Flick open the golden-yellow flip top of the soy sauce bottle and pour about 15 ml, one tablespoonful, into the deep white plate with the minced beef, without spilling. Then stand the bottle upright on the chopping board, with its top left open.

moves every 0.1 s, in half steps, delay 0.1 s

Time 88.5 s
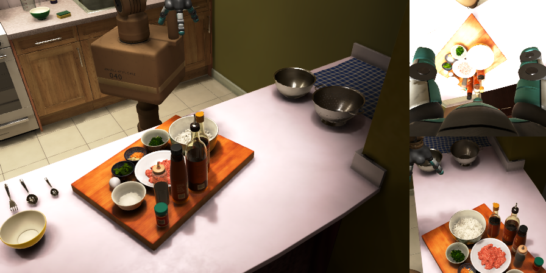C537 R471638616500600500593500464133t500420620i570540620m430540620e410553699

hold
R501502496500504500500t500504500i497498500m503498500
R504506487500508500500t500507500i494496500m506496500
R507514472500516500500t500510500i491495500m509495500
R511522456500528500500t500511499i491495499m509495499
R513526447500534500500t500511499i491495499m509495499
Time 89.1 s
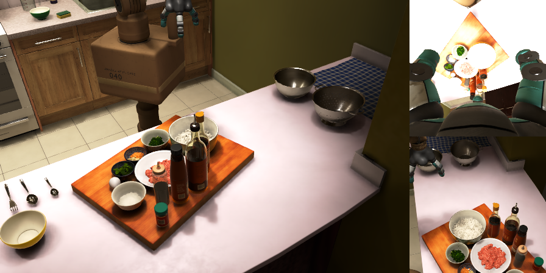C537 R472640612500600500590500456123t500428620i562536620m438536620e412553696

R508518464500524500500t500511499i491495499m509495499
R504508487t500511500i491495500m509495500
Rt500511500i490494500m510494500
R498498502t500512500i489494500m511494500
Rt500512500i490494500m510494500
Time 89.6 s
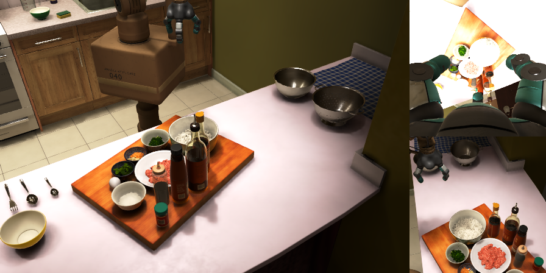C537 R474643606500600500583500444093t500444619i550529620m450529620e416554689

Rt500512500i490494500m510494500
Rt500512500i490494500m510494500
Rt500504500i496498500m504498500
Rt500506499i491495498m509495498
Rt500500501i499500500m501500500
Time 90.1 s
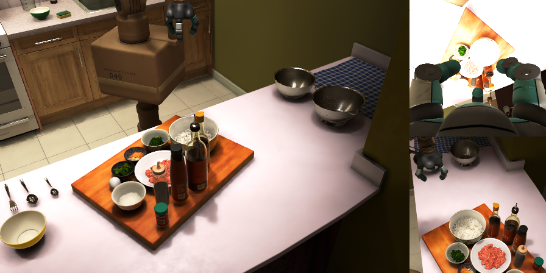C537 R474643606500600500583500444066t500458619i538522620m462522620e416554690

Rt500503500i497498500m503498500
Rt500503499i495497499m505497499
Rt500513495i484491493m516491493
R498498498t500501500i499499500m501499500
R489498494500506500500t500502500i497498500m503498500
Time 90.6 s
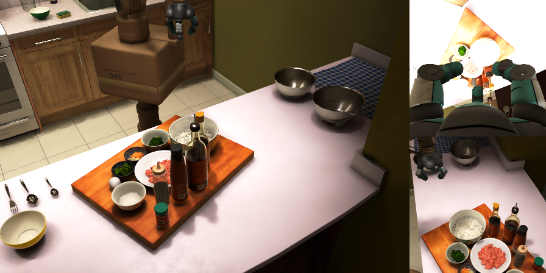C537 R474643606500600500583500444046t500466617i529516617m471516617e416554690

R477500486500512500500t500495502i506504503m494504503
R459500474500522500500
R447500462500530500500t500497501
R448504454500534500500
R459508450500536500500
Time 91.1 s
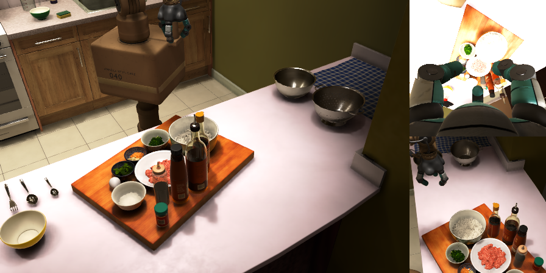C537 R465643599500600500572500431055t500462619i533519619m467519619e415554689

R477516447500538500500
R497522446498538500500
R517530442498536502500
R528534440500536502500
R536536439500536500500
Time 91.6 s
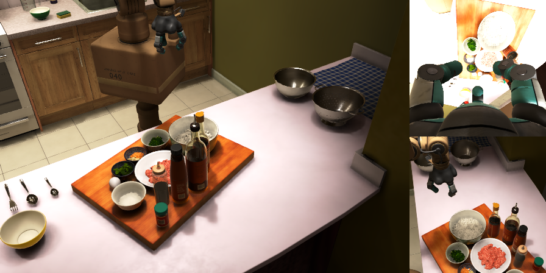C537 R463649585500600500546500411056t500462619i533519619m467519619e419557678

R536538439498536498500
R537538441498536498500
R537536441500536500500
R536536439500538500500
R536536439500538500500
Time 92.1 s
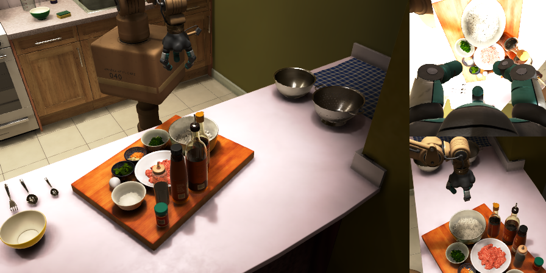C537 R473659569500600500514500401056t500462619i533519619m467519619e428566661

R536536439500536500500
R536536439498536500500
R534538439498536498500
R534536439498536498500
R534536439500536500500
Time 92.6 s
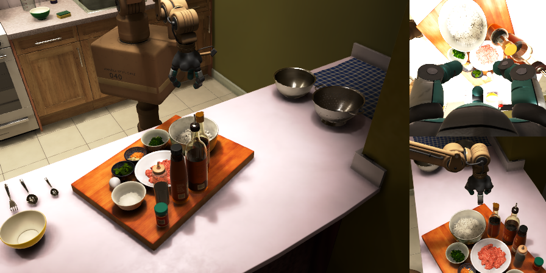C537 R482669553500600500480500402056t500462619i533519619m467519619e436579646

R537536441500536500500
R535536443498534498500
R530530450498530498500
R520522464500522500500
R513512480500514500500
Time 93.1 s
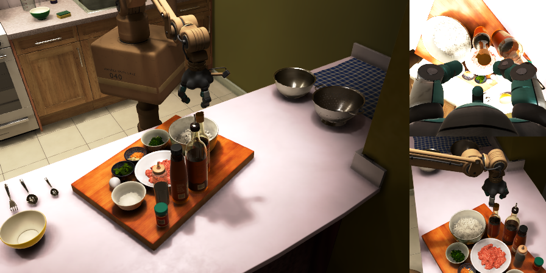C537 R491677538500600500452500412056t500462619i533519619m467519619e443596633

R507506491
hold
hold
hold
hold
R500508500
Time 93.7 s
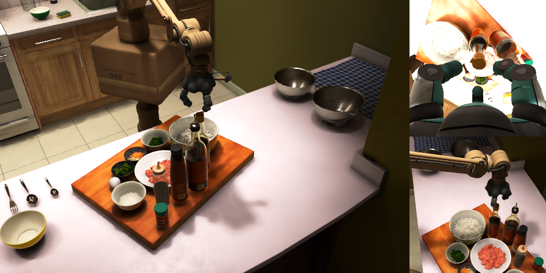C537 R492679536500600500449500414056t500462619i533519619m467519619e444601631

R500520500
R500536498
R500546498
R498550498
R498546500
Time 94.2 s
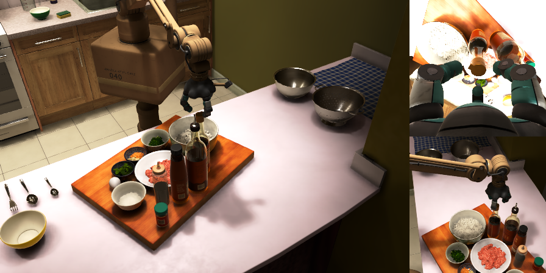C537 R492686536500600500449500414056t500462619i533519619m467519619e445604629

R498536500
R500526500
R500514500
hold
hold
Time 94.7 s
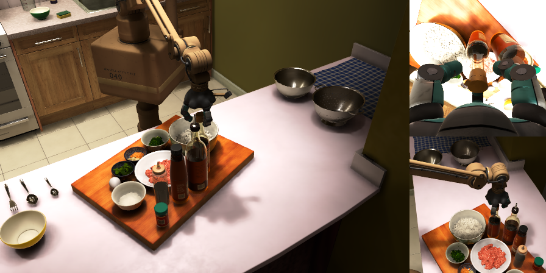C537 R492694536500600500449500414056t500462619i533519619m467519619e445608628

Rt500503500i498499500m502499500
Rt500504500i496498500m504498500
Rt500505500
Rt500505500i496498500m504498500
Rt500505500i496498500m504498500
Rt500505500i496498500m504498500
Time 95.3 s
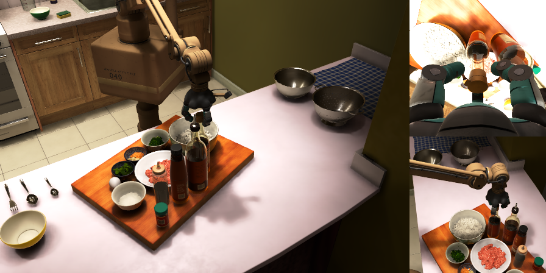C537 R492694536500600500449500414048t500466619i530517619m470517619e445608628

Rt500505500i496498500m504498500
Rt500505500i496498500m504498500
Rt500505500i496498500m504498500
Rt500505500i496498500m504498500
Rt500505500i496498500m504498500
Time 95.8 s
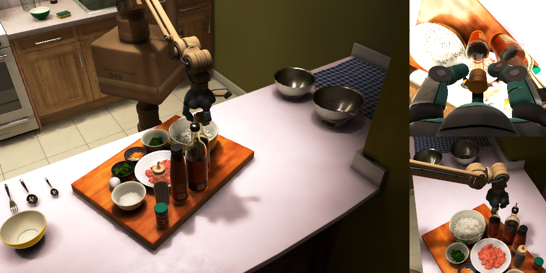C537 R492694536500600500449500414036t500473620i525515619m475515619e445608628

Rt500505500i496498500m504498500
Rt500505500i496498500m500500499
Rt500499500i496497500m499500500
Rt500499499i495497502
Rt500504498i494496500m505497498
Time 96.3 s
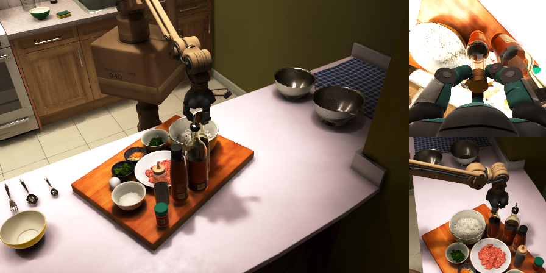C537 R492694536500600500449500414028t500478620i521512620m476514620e445608628

Rt500511495i491495493m512493493
Rt500515492i487492487m516490489
hold
Rt500512493
Rm515491490
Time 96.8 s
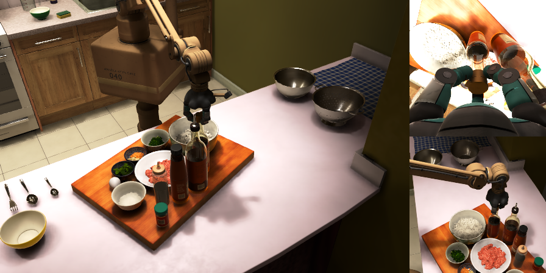C537 R492695536500600500449500414025t500480619i519511620m477513619e445608628

Rm515491490
hold
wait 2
R500496502
hold
hold
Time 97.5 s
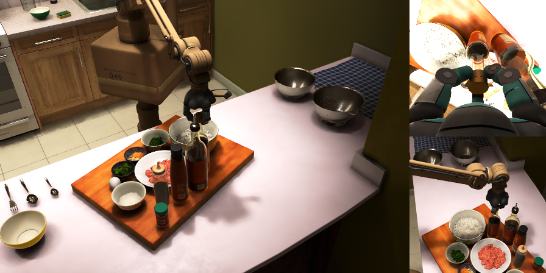C537 R492694536500600500449500414025t500480619i519511619m477513619e445608628

hold
R498490500498496500500
R500486500498490500500
R502482500500480500500i486492488m516490489
R506480501500470500500t500513492i484491487m518489487
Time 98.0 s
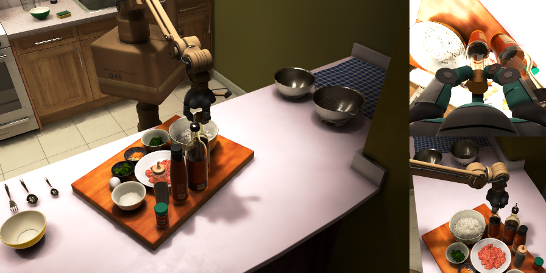C537 R492694536500600500451500413025t500480619i519511619m477513620e445608628

R511484504500464500500t499515490i483491485m519488485
R515484506500462500500i482490485m520487484
R517486505500462500500t499515490m520487484
R517490505500462498500t499515490i482490484m520487484
R517492505500462498500
